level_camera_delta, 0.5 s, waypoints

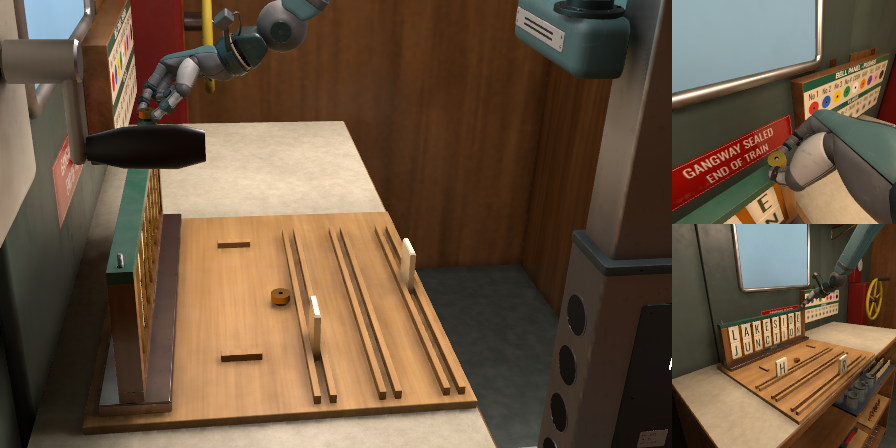R -270 391 1197, -53 66 -53, -71 0 71, 10, tips 14 29 124, 15 64 125, 7 44 64. Base. Camera 597, 1 43 90, 100 -3 0

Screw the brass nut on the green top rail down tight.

R497500499524481480490t501504499i501496499m500501498 B500500500
